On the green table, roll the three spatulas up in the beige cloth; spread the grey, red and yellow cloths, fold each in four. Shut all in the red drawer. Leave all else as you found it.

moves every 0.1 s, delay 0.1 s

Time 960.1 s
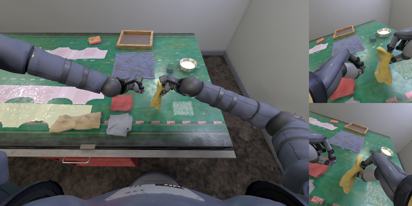C555 R510626360459591509504492600000t515538625i525550626m508552626r490543556l478542551e601593295 L482626360540591508503508400000t515458624i524450625m506450625r490460563l479461557e405534312 E500555

Lr499499498l500499498
Ll500499499
hold
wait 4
R500499500500497499500 L499500499t500499500i500501500m500499500r500500501e494505498
R500499500499494498500 L498500499500500499500t500510501i501490501m500489501r500500502l500500502e491509497
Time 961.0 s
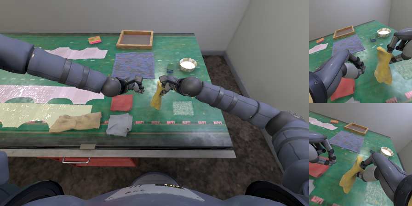C555 R510626360459591508503492600000t515538625i525550626m508552626r490543556l478542551e601593295 L482626360540591508503508400000t515458624i523449625m506450625r490459560l478460555e405534312 E500555

R499498500498492496500 L496501499500500498500t500522501i501478501m501476501r500502503l500500503e490509496
R499498499497489495500 L496501499t500526500i500477500m500474500r500502504e488509495
R498498499497488495500 L496501498500500498500i499481499l500500502e489510495
R499497500497489495500 L495500498i499490499r500500502e488509494
R499498499497488495500 L496500498500500498500m500497500r500499501e489510494
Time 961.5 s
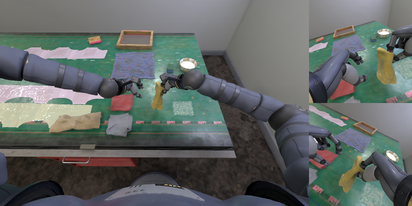C555 R510625359466594497484497599000t515538625i525550626m508552626r490543556l478542551e602588298 L481626359543590508503508400046t515484624i524424626m506422625r490461565l478460558e399539310 E500555

R499498499498488495500 L495501498500500498500r500499501e489509494
R499497499498489495500 L495501498l501501501e490510494
R499497499498489494500 L495501498500500498500e491511494
R499498499498489494500 L496501498e489510493
R498497499498489494500 L496500499500500498500
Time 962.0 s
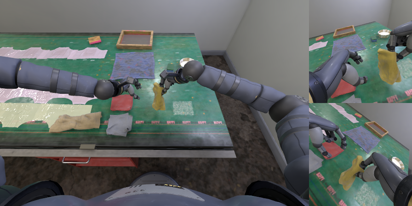C555 R510624358478597487463504593000t515538625i526550626m508552626r490543556l478542551e600582302 L478627358546588509504508400051t515486624i523421625m506421625r490460566l479461559e393544306 E500555

R498498498499489494500 L495501499500500498500
R499498499499489495500 L495501498500500498500
R499498499499489495500 L495501498500500498500
R499498499500489494500 L496500498500500498500
R498498498500489494500 L496500498500500498500
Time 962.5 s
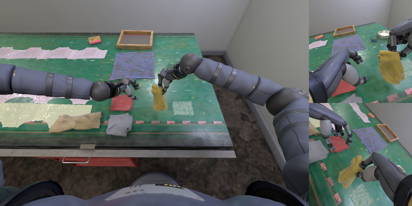C555 R509623357494598482443512581000t515538625i526550626m508552626r490543556l478542551e596577307 L475627357550586508504507400051t515486624i523421625m506421625r490460566l479461559e388547303 E500555

R499498498500489494500 L495501499
R498498498500489494500 L495501499500500498500
R498498498500489494500 L496501498
R499498499500490494500 L496501498500500498500
R499498498501490494500 L496500498
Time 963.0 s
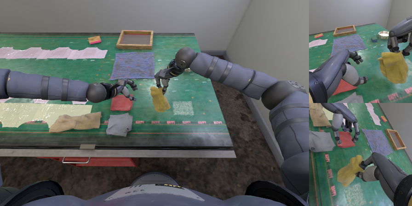C555 R509622357508598482430518569000t515538625i526550626m508552626r490543556l478542551e593575310 L473627357552585508504507400051t515486624i523421625m506421625r490460566l479461559e386549300 E500555

R499498498501490494500 L495500498500500498500
R499498498501489494500 L495500498500500498500
R498498498501489495500 L496501498500500498500
R498498498502490495500 L496501498500500498500
R499498497502490494500 L495501499500500498500
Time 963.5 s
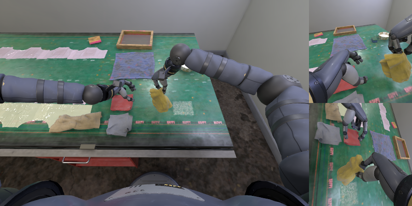C555 R509621356523597488419526553000t515538625i526550626m508552626r490543556l478542551e589572313 L471628356555583508504507400051t515486624i523421625m506421625r490460566l479461559e382551297 E500555

R499498497502490494500 L496501499
R499499498502492496500 L496500499500500499500
R499499499502494497500 L497500499
R500499499 L499500499500500499500
hold
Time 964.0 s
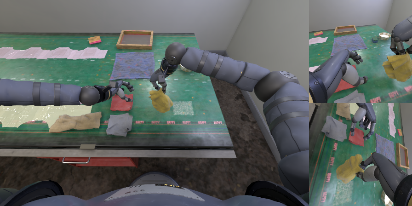C555 R509620355531595495415531543000t515538625i526550626m508552626r490543556l478542551e587570314 L469628355557582508505507400051t515486624i523421625m506421625r490460566l479461559e380552295 E500555

hold
hold
hold
hold
hold
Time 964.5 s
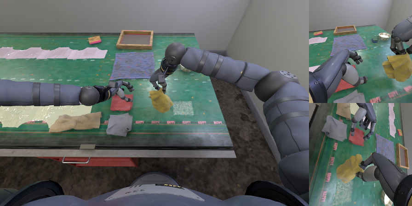C555 R509620355531595495415531543000t515538625i526550626m508552626r490543556l478542551e586570314 L469628355557581508505507400051t515486624i523421625m506421625r490460566l479461559e380552294 E500555

hold
hold
hold
hold
hold
L504500499500501497500t500497500i500502500m500503500
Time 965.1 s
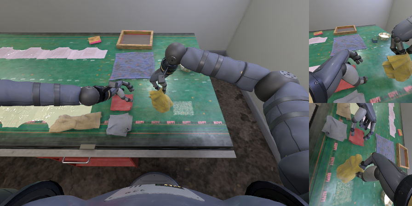C555 R509620355531595495415531543000t515538625i526550626m508552626r490543556l478542551e586570314 L469628355557581508505507400051t515486624i523421625m506421625r490460566l479461559e380552294 E500555

L509499499499502493500t500496500m500502500
L513499499497502490500t501489499i500505499m500505499r500499498l500500498
L516499499497502488500t500497500i500501500m500502500r500499500l501500500
L518499498497502489500t500501500m500501500r500500501l500500501
L518500498498502491500m500499501
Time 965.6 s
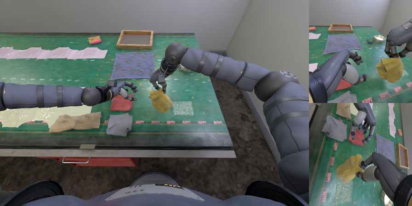C555 R509620355531595495415531543000t515538625i526550626m508552626r490543556l478542551e586570314 L476627354570571503502502400040t515479624i523424625m506425625r490459565l479461559e380559294 E500555

L518500499499502493500m500499500e506511505
L518500499499501495500
L518502500
L518504500
L518507500
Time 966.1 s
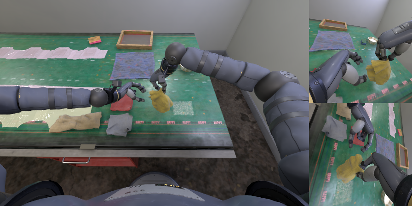C555 R509620355531595495415531543000t515538625i526550626m508552626r490543556l478542551e586570314 L485628354576565500500500400044t515482624i523423625m506424625r490460566l478461560e383564297 E500555

L517508500
L514508499
L510507500
hold
hold
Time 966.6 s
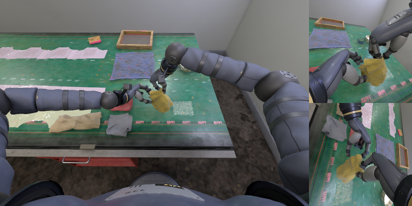C555 R509620355531595495415531543000t515538625i526550626m508552626r490543556l478542551e586570314 L494632354576565500500500400044t515482624i523423625m506424625r490460566l478461560e389569301 E500555

hold
hold
L501501500t500496500i500505500m500505500
hold
L501502501t500496500i500505500m500505500
L501502502t500496500i500505500m500505500
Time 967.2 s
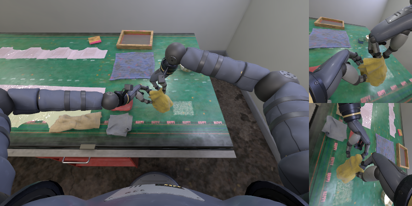C555 R509620355531595495415531543000t515538625i526550626m508552626r490543556l478542551e586570314 L494632354576565500500500400038t515480624i523427625m506427625r490460566l478461560e389570301 E500555

L502502501i500505500m500505500
Lt500497500i500505500m500505500
Lt500497500i500505500m500505500
L500500501t500497500i500505500m500505500
Lt500496500i500505500m500505500
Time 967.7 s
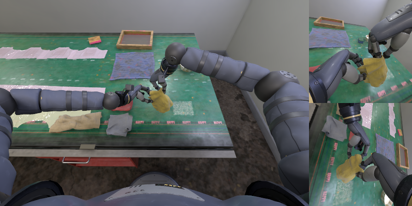C555 R509620355531595495415531543000t515538625i526550626m508552626r490543556l478542551e586570314 L495633354576565500500500400026t515475624i523434625m506435625r490460566l478461560e390571302 E500555

Lt500496500i500505500m500505500
Lt500496500i500505500m500505500
Lt500496500i500505500m500505500
Lt499496500i500505500m500505500
Lt499496500i500506500m500505500
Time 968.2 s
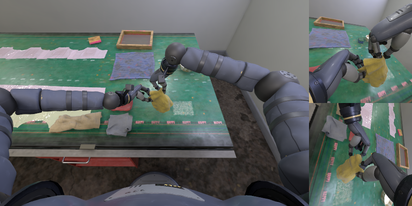C555 R509620355531595495415531543000t515538625i526550626m508552626r490543556l478542551e586570314 L495633355576565500500500400011t516469624i524443626m506443625r490460566l478461560e390571302 E500555

Lt500496500i500506500m500505500
Lt500496500i500506499m500505500
Lt500496500i500506498m500505500
Lt500495500m500505500
Lt500494500
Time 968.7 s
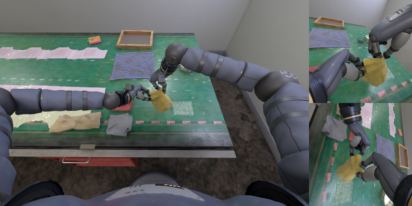C555 R509620355531595495415531543000t515538625i526550626m508552626r490543556l478542551e586570314 L495633354576565500500500400000t515465625i524450625m507449626r490460566l478461560e390571302 E500555

Lt500497499i499500500
Lt501488496i498504499m499507496r500500498l501500499
Lt502480493i497509497m498511494r500500497l501500497
Lt503474490i496511495m498513492
Lr500500497l501500497
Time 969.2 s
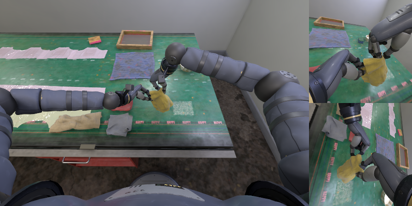C555 R509620355531595495415531543000t515538625i526550626m508552626r490543556l478542551e586570314 L495633355576565500500500400000t515463625i524451625m506452626r490460565l479461559e390571302 E500555

Lt503477491r500500497
Li498513495r500500497l500500498
Lt503478491i498513495r500500497l500500498
Ll500500498
Lr500499497l500499498
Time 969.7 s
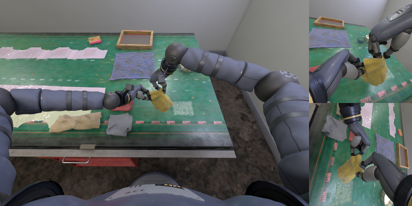C555 R509620355531595495415531543000t515538625i526550626m508552626r490543556l478542551e586570314 L495633355576565500500500400000t515462624i525451625m505453625r490460561l479461555e390571302 E500555

Ll500499498
Lr500499498l500499498
Lr500499498
Ll500499499
R502500500500502501500 L500498500r499499499
R503500501500505502500e506498498 L499497501r499498499
R504501502500508504500 L499496502501500501500
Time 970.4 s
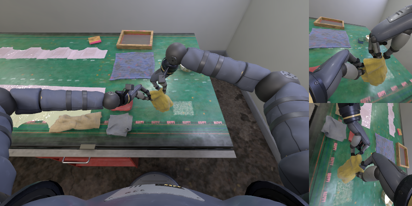C555 R509621355530595494416530545000t515538625i526550626m508552626r490543556l478542551e587570314 L495632355576565500500500400000t515462624i524451625m505453625r490458556l478459551e390571302 E500555

R505501502501509504500 L499496502501500502500
R506501502501509504500 L500495502
R505500502501509504500 L500495502500499501500
R505501502501509504500 L499495502500499502500
R504501502501509504500 L499495502501499502500
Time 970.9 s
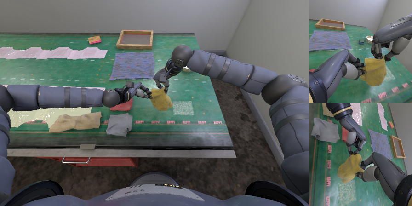C555 R511621356522597491423523560000t515538625i526550626m508552626r490543556l478542551e591571312 L494630356575567501501501400000t515462624i524451625m505453625r490457556l478458551e390568303 E500555

R505501502501509503500 L500495502e501491503
R505501501502509503500 L500495502500500502500e502489504
R505501502502509503500 L500494502500500502500e502492503
R504501502502510503500 L500495502501499502500e502493503
R504501501502510503500 L500495502501499502500
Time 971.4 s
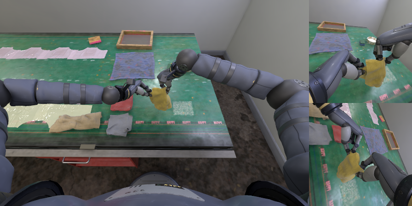C555 R514622357513599491435515574000t515538625i526550626m508552626r490543556l478542551e596573308 L494627357572569503502502400000t515462624i524451625m505453625r490457556l478458551e391562305 E500555

R504501501502509503500 L501494502501500502500
R504501502503509503500 L501494502501500502500
R504501502503509503500 L501495502500499502500
R504501501502509503500 L501494502500499502500
R504501501502510502500 L501494501501499503500
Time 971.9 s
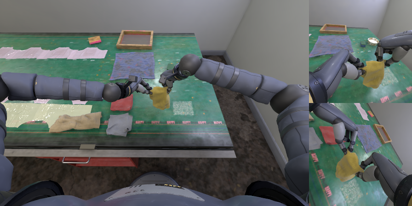C555 R516622358506600493447509584000t515538625i526550626m508552626r490543556l478542551e598575306 L494625359570572504503504400000t515462624i524451625m505453625r490457556l478458551e393559306 E500555

R504501502503510502500 L501494501501500503500
R504501501503509502500 L502494502500500503500
R504502501503509502500 L502494502500499502500
R503501501503509502500 L502495501501499502500
R503501501503507501500 L501495501501500502500
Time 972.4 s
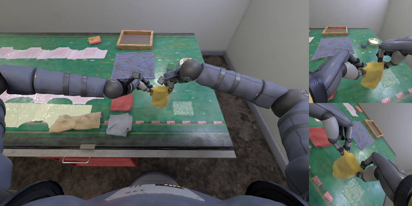C555 R518623359501600498463502593000t515538625i526550626m508552626r490543556l478542551e600578304 L495622359566575506504505400000t515462624i524451625m505453625r490457556l478458551e395555308 E500555

R502500501502505501500 L500496501500500502500
hold
hold
hold
hold
hold
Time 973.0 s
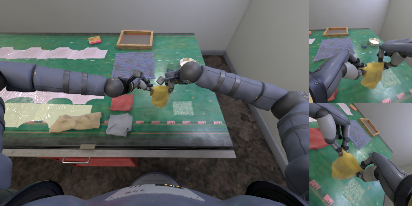C555 R518623360500600500469500595000t515538625i526550626m508552626r490543556l478542551e600579303 L495621360564577506504505400000t515462624i524451625m505453625r490457556l478458551e396553309 E500555

hold
hold
hold
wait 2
R500505502502500500500 L500504502502499500500
R500510503504500501500 L500509504504497499500
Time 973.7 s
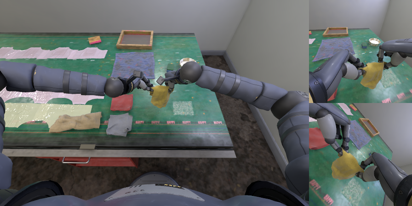C555 R518623360500600501469499595000t515538625i526550626m508552626r490543556l478542551e600579303 L495621360564576507504506400000t515462624i524451625m505453625r490457556l478458551e396554309 E500555

R501514504506499502500 L500513504505495499500
R501516504507499502500e505508492 L500515504506494500500e503522500
R501516502508500502500e505509491 L500515502507495500500t503477491e505521500
R501514500508500503500e505511490 L500514500506495500500
R501513496507499503500 L500513497505495500500
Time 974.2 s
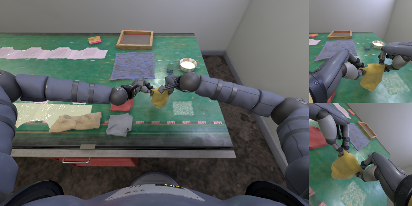C555 R518631362497599512469488594000t515538625i526550626m508552626r490543556l478542551e602584300 L495628362563575519512515402000t515462625i524451625m505454625r490457556l478458551e397564308 E500555

R501511493507499502500 L500511494505496500500
R501509489507499502500 L500509489504497500500
R500507485506499502500 L500508485504497500500
R500507482506499502500 L500507482504497500500
R500507482505499502500 L500508482503497500500
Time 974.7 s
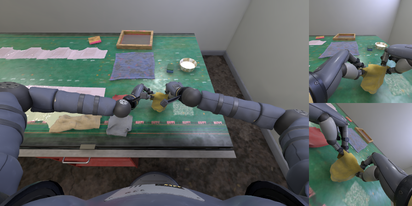C555 R518636358492597524468475591000t515538625i526550626m508552626r490543556l478542551e605590293 L495634358561573530519524405000t515462625i524451625m505453625r490457556l478458551e398574307 E500555

R500508483504499502500 L500508483503498499500e502511497
R501508484504499502500 L501508484502499499500e502510497
R501507485503500501500 L501507485502499500500e501511496
R500506485503500501500 L500507485502498500500m499510494e501511496
R500507485503499501500 L499507485
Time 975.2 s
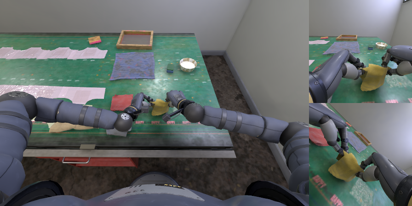C555 R518640349489594532468466588000t515538625i525550626m508552626r490543556l478542551e609595285 L495638349561571537523528407000t515462625i524451625m505454625r490457556l478458551e398580304 E500555

R500507485502499501500 L500507484501499500500
R500507485502500501500 L500507485502498500500m497510494
R500507485503500501500e503504491 L500507485
R500507485503499501500e503503491 L500508485502499500500
R500508486502499501500 L500508486502499500500e502515492
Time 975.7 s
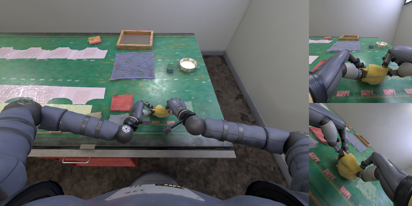C555 R518644341487592537468461586000t515538625i525550626m508552626r490543556l478542551e610599280 L495642341559570540526531408000t515462625i524451625m507453625r490457556l478458551e399587302 E500555

R500508486502499501500 L500509486502498500500e500519488
R500508485503499501500 L500509486e501517489
R500508485503499501500 L500509486502499500500
R501509486503500501500 L500509486502499500500
R501509487502500501500 L500509486501498500500
